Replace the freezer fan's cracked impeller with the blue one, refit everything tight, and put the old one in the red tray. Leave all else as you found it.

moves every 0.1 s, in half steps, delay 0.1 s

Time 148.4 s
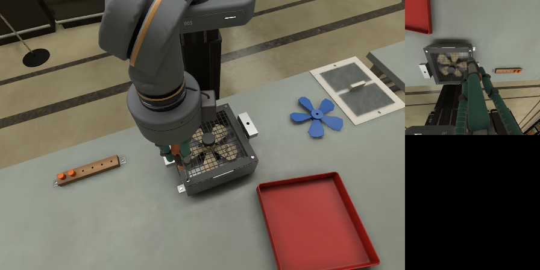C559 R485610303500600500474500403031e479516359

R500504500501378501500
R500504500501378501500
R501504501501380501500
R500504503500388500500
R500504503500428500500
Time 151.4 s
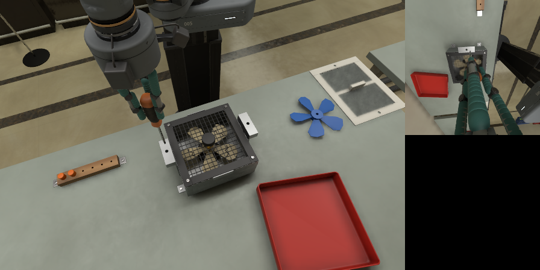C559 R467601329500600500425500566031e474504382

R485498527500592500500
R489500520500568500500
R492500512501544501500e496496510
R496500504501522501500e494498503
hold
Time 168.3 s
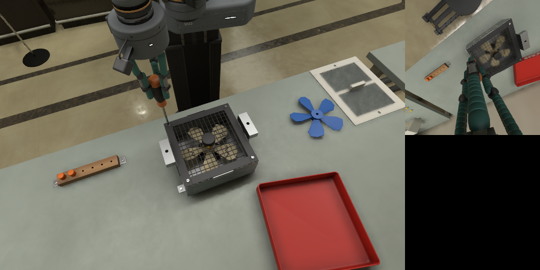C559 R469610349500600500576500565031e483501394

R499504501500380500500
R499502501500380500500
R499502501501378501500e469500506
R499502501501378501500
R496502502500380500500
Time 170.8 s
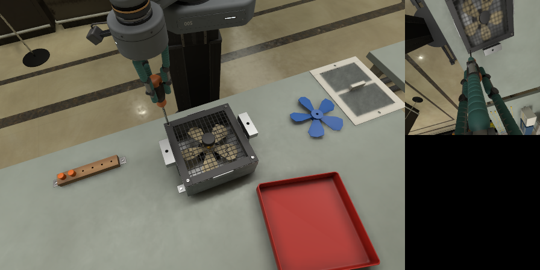C559 R469610348500600500565500424031e463502396

R497496500500508500500
R499496499500548500500
R499498499499592501500
R499500501499614501500
R497500500500618500500
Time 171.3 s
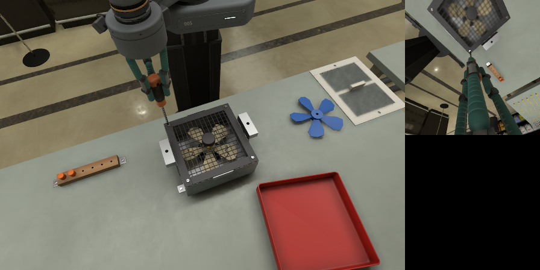C559 R468609348500600499515499401031e464502397

R497500500500620500500
R497500500501620501500
R499500501501618501500
R499500501501618501500
R499500501500618500500
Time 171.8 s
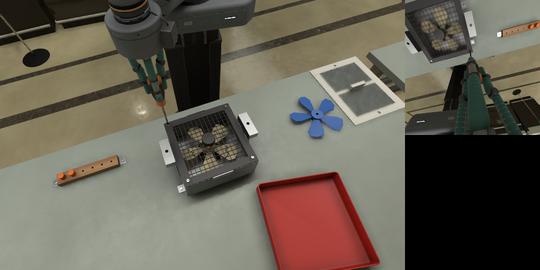C559 R468609348500600500418500442031e468502396

R499500501500618500500
R499500501499618501500e511500500
R501500501500618503500
R499500501500618500500
R499500501500618500500
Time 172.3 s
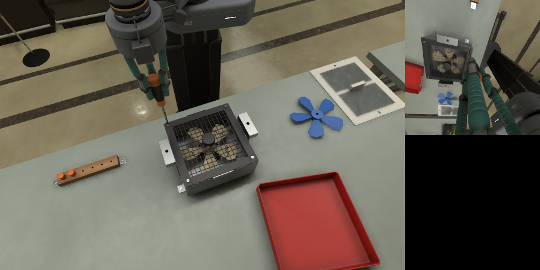C559 R468609349500600500411500546031e472501397

R501500501500618500500
R503500500501618501500
R503500500500618500500
R503500500500618500500
R500500500500618500500
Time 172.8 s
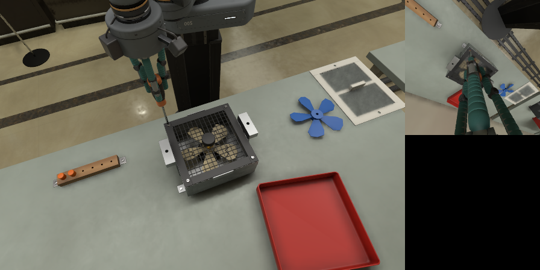C559 R468609349500600500501500600031e478501396

R500500500500618500500
R501500499499618501500
R501500499500618503500
R501504499501618501500
R501506499500602500500
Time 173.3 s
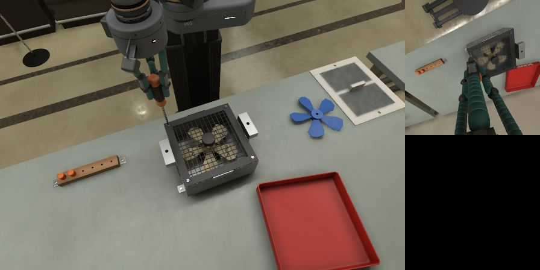C559 R469610349500600500589500545031e485501394

R499504499500522500500
R499504501500432500500e480500503
R499502501500388500500
R499502501500380500500
R499502501501380501500
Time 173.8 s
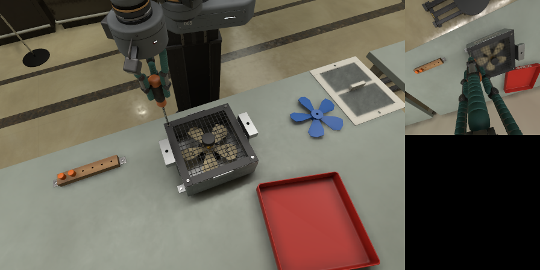C559 R468610349500600500560500580031e482501395

R499502501501378501500
R499502501501378501500
R496502502501380501500
R496502502501380501500
R496504502501380501500
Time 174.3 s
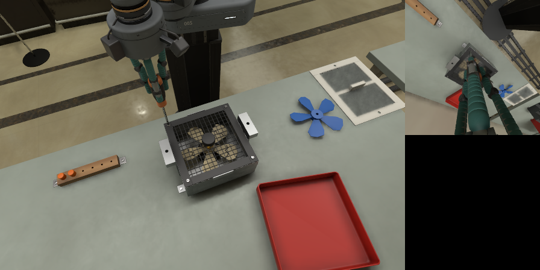C559 R468610349500600499456500590031e476501396

R497502500501378501500
R497502500501378501500
R497502500501380501500
R497504500501380501500
R497502500500380503500
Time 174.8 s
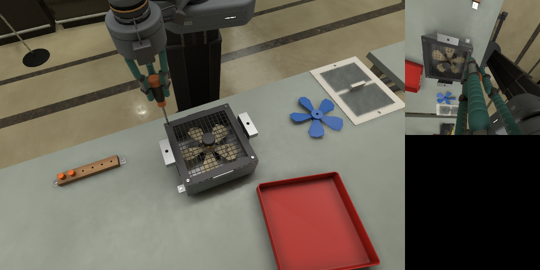C559 R468610348501600500400501501031e470501396

R497502500500380503500
R497502500500380503500
R499504499500380503500
R499502499500380503500
R499502499500380503500
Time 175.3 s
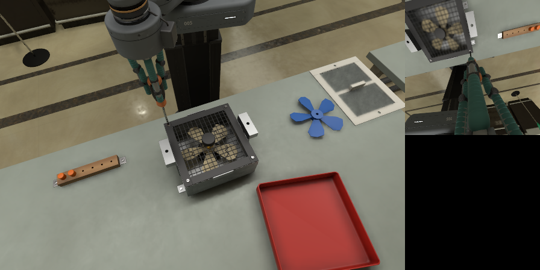C559 R468610348501600500453500412031e466502396

R500504500500380503500
R500504500500380503500
R500502500500380503500
R500502500500388503500
R499504501499428501500
